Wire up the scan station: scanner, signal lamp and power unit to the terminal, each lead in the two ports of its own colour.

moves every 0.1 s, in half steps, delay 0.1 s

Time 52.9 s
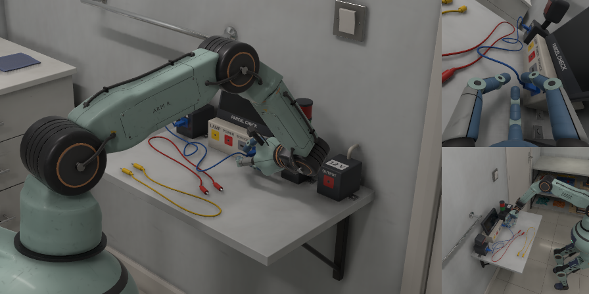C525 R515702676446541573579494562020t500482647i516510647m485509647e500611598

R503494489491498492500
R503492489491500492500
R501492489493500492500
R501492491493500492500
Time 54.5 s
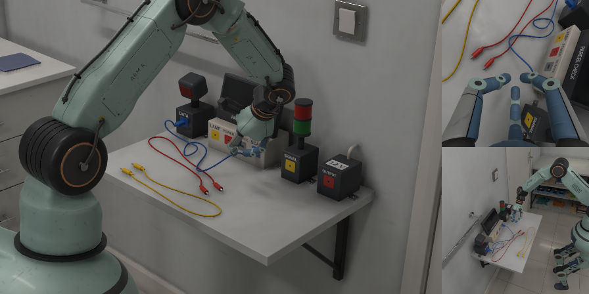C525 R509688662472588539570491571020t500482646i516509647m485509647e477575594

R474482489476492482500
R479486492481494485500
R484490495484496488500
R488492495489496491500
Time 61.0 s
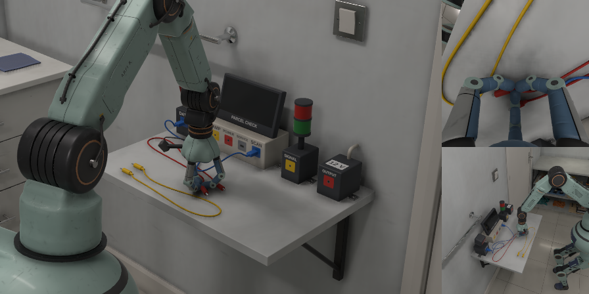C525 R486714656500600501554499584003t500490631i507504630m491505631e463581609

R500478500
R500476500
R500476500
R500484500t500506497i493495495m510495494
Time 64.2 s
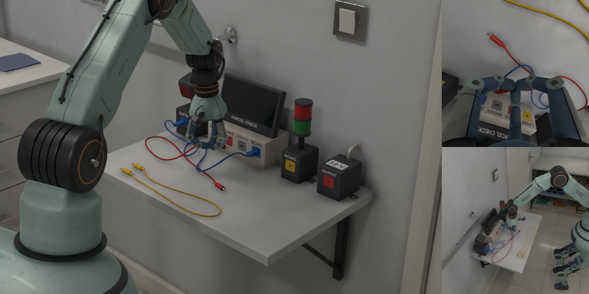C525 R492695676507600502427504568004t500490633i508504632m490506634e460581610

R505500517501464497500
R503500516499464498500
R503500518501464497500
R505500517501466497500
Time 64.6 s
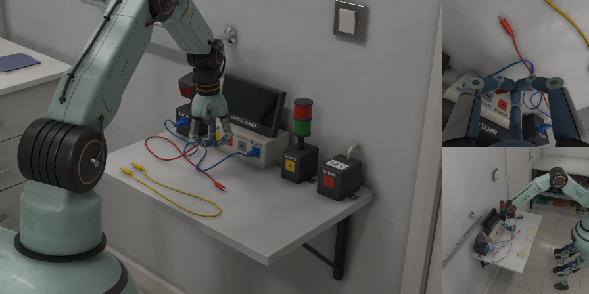C525 R493695679508600504411505546004t500490633i508504632m490506634e460582612

R508504519502466499500
R508514520502466499500
R512528524502470499500
R517542526502476499500
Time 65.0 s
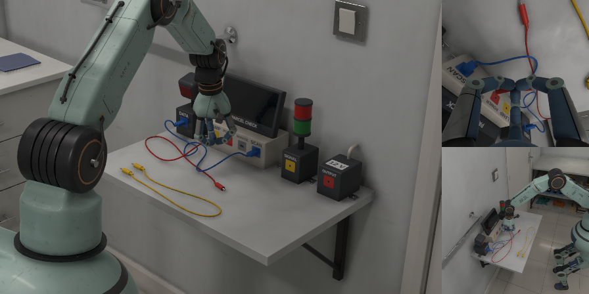C525 R494697684507599507403505522004t500490633i508504632m490506634e462587614

R515542522500482500500
R511534515500490500500
R507520508502496499500
hold
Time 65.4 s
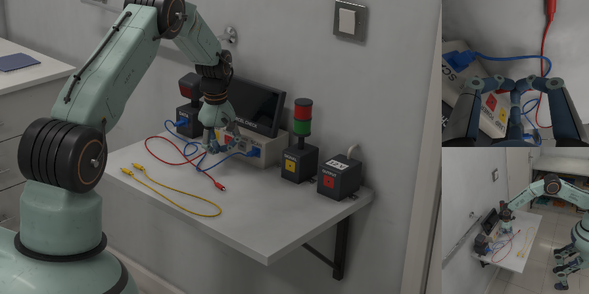C525 R497705688506599508401505510004t500490633i508504632m490506634e464594618

R500500500
hold
hold
R494498508
R486498517501500497500
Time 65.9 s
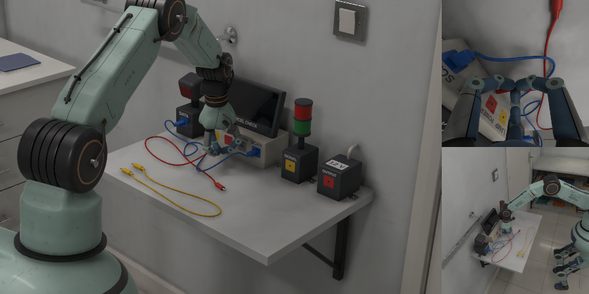C525 R497705689506599509401505510004t500490633i508504632m490506634e464594618

R484498522503500497500
R487498525
R494498523502500499500
R499498517
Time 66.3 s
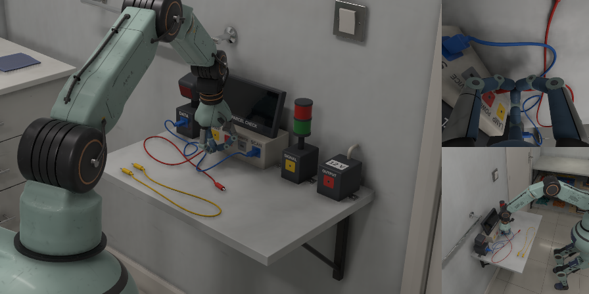C525 R494705693508599510401507510004t500490633i508504632m490506634e462596619

R501498510
hold
hold
hold
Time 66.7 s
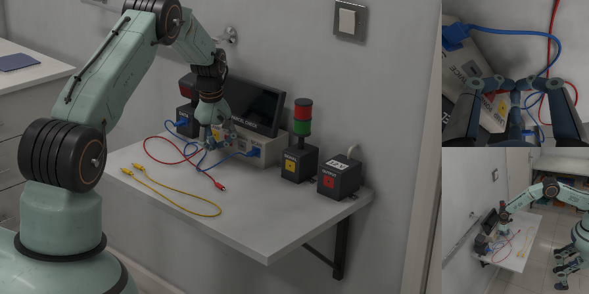C525 R494705695508599511401507510004t500490633i508504632m490506634e462597620

R502500499501502497500
R504498501503506497500
hold
R503498501502502499500
R503502503
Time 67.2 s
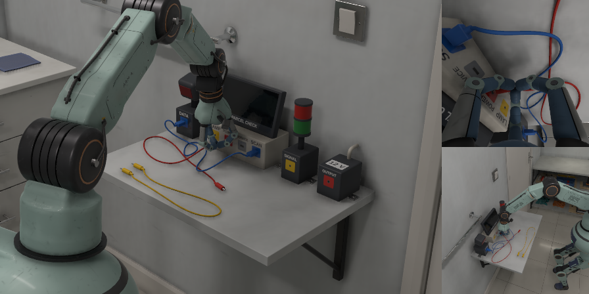C525 R495704695509599512401508513004t500490633i508504632m490506634e462596620

R502504506
R502502506
R504500505
R506498506
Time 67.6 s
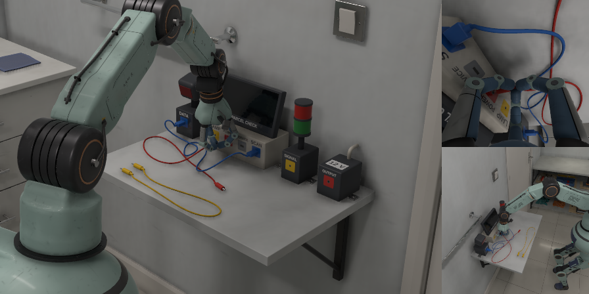C525 R495705696510599512401508513004t500490633i508505632m491506634e462597620

R500500500
hold
hold
hold
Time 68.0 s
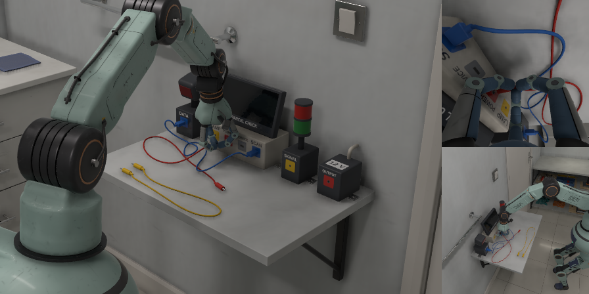C525 R495705696510599512401508513004t500490633i508505632m491506634e462597620

hold
hold
R497500499
R495500497
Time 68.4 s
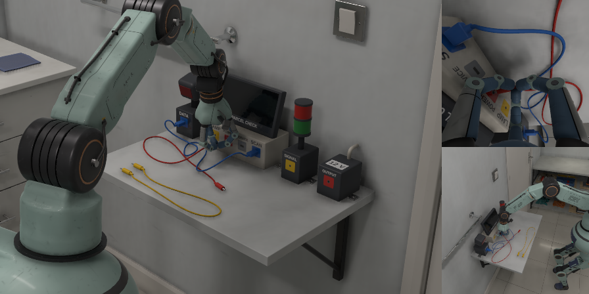C525 R495705696510599512401508513004t500490633i508505632m491506634e462596620

R494500495
R496500495
hold
hold
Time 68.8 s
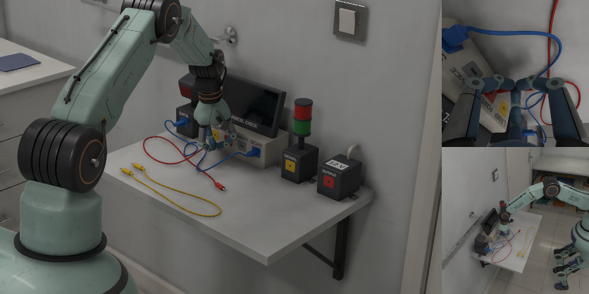C525 R494705695510599512401508513004t500490633i508505632m491506634e462596620

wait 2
R500498500502498499500
R501498502
R503498503502498499500
R503500503
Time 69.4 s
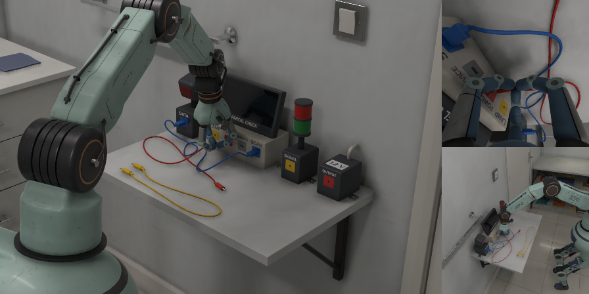C525 R495704696510599513401508512004t500490633i508505632m491506634e462595619

R503500503
R503500503
R506500505
hold
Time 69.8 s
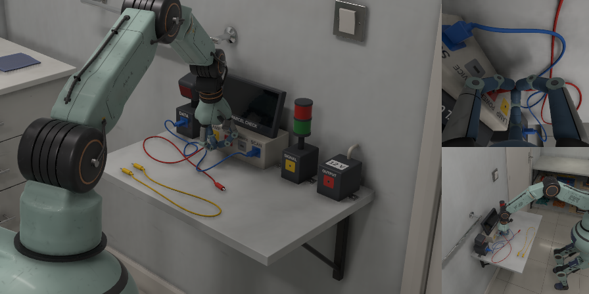C525 R495704696510599513401508512004t500490633i508505632m491506634e462596620

R504500505
R500500500
hold
hold
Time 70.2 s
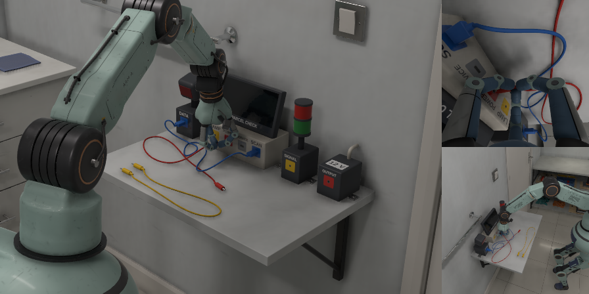C525 R495704696510599514401508512004t500490633i508505632m491506634e462596619

hold
hold
hold
R497500499
R497500497
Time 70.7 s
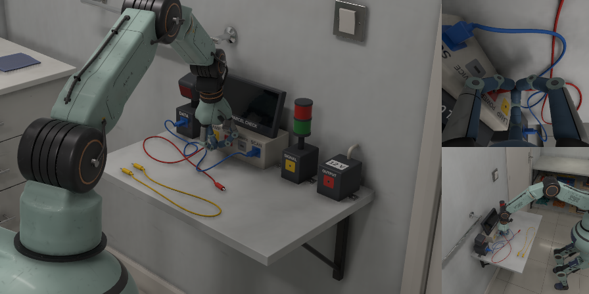C525 R495704696510599514401508512004t500490633i508505632m491506634e462596619

R494500495
R494500494
hold
hold
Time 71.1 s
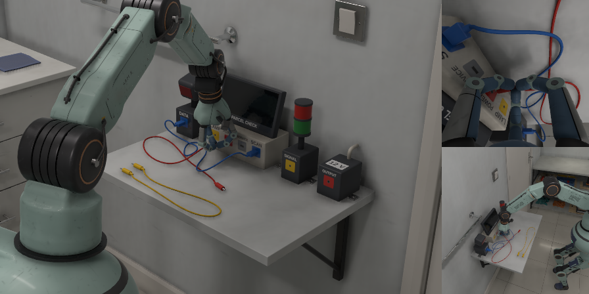C525 R494704695510599514401508512004t500490633i508505632m491506634e462594619

hold
R501500502498500501500
R503498501497498503500
R503498501495498504500
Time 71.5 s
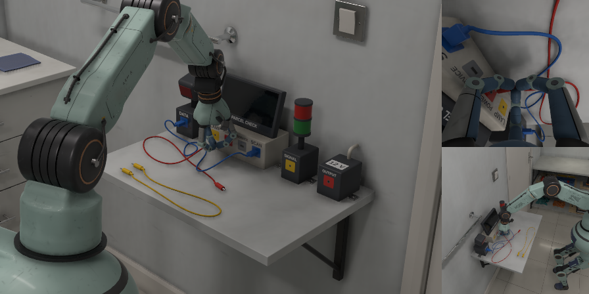C525 R494704695509599513401508512004t500490633i508505632m491506634e462595619

R503500503
R503502503
R505500503
R505500503
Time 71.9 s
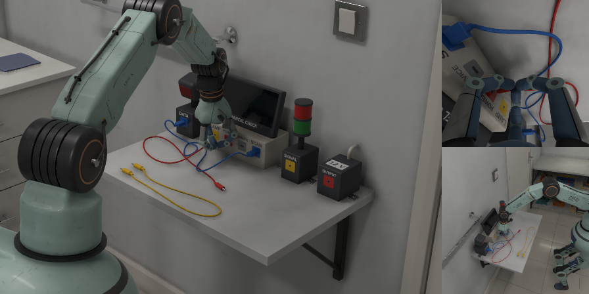C525 R495704696508599511401507511004t500490633i508505632m491506634e462597620

R503500503
R503500503
R504500505
R504500505
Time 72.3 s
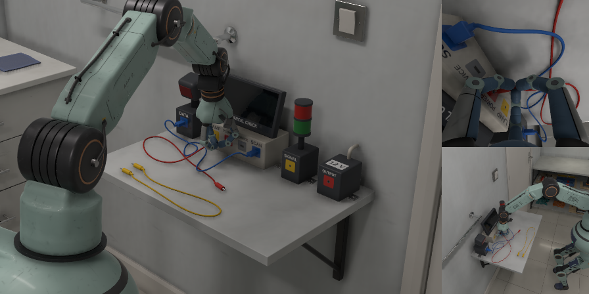C525 R495704696508599511401507511004t500490633i508505632m491506634e463598620

R500500500
hold
hold
hold
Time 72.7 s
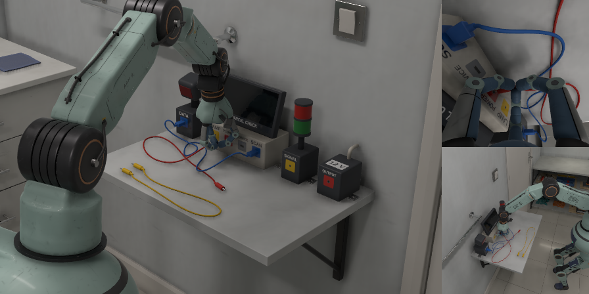C525 R495704696508599511401507511004t500490633i508505632m491506634e463597620

hold
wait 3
R497500499
R495500497
R494500494
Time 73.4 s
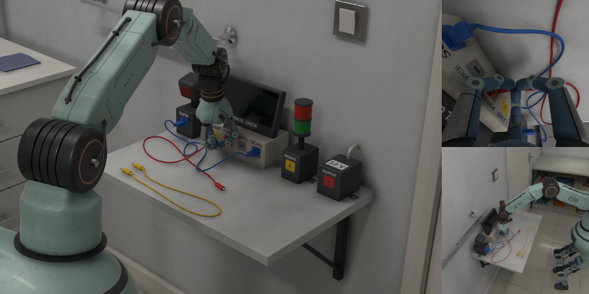C525 R495704696508599511401507511004t500490633i508505632m491506634e462597620

R494500494
hold
hold
hold
R500500500503502497500
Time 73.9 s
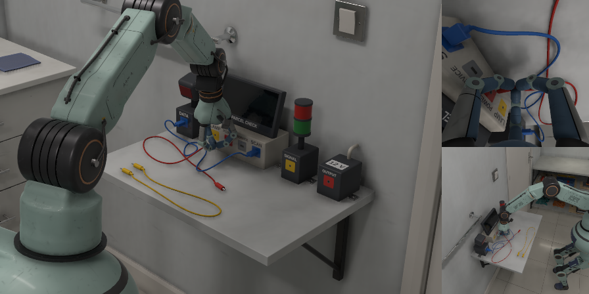C525 R494704695508599511401507511004t500490633i508505632m491506634e462596620

R499500498505504496500
R497500499507506496500
R498502501507506496500
R498502501506506494500
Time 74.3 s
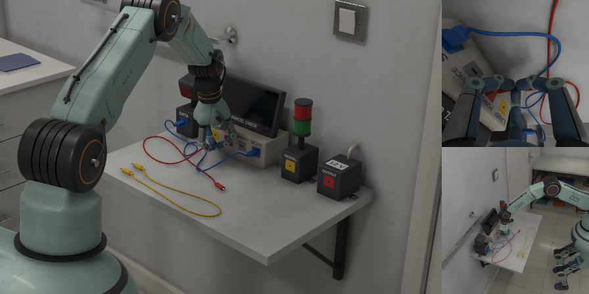C525 R494704695511598515401509515004t500490633i508505632m491506634e461594619

R498502501506508494500
R500500500506508494500
R500502500506506494500
R500502500506506494500
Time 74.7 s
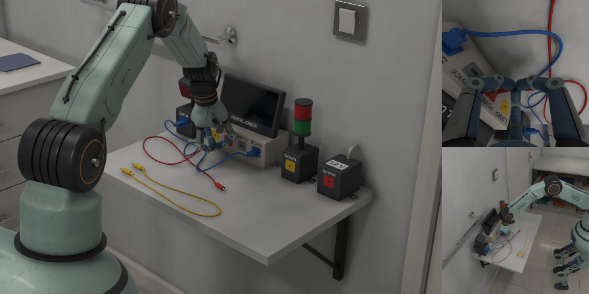C525 R494705695516597519403513520004t500490633i508505632m491506634e460592618

R500502500505508494500
R499502498505508494500
R498502501507506496500
R498500501507506496500
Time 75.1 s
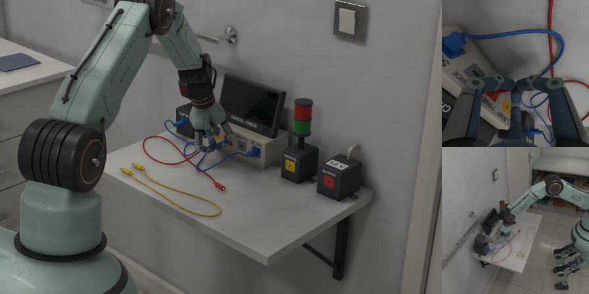C525 R494705695522595522405516526004t500490633i508505632m491506634e459590618

R498500501505504496500
R498500501503502497500
hold
hold
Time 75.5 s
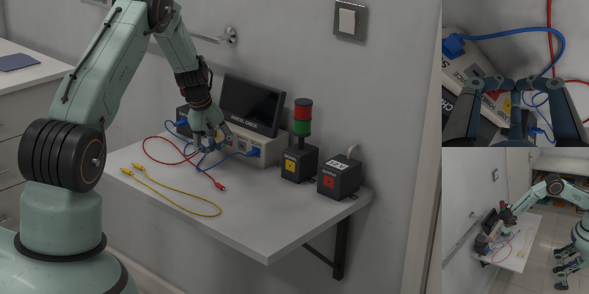C525 R494705695524594524406517529004t500490633i508505632m491506634e458590618

hold
R503498501496498501500
R508496504492496507500
R508498504492496507500
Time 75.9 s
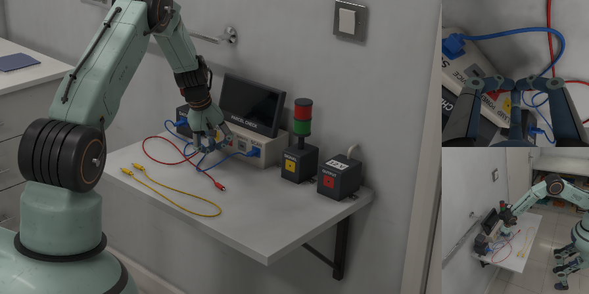C525 R494705695523595523405517528004t500490633i508505632m491506634e459591618

R503500503495496504500
R501500504
R503500503
R505500503
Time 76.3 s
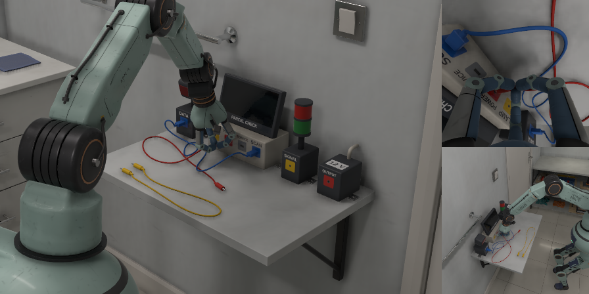C525 R495705696520596520404515525004t500490633i508505632m491506634e459592619

R506500505
hold
R504500505
hold
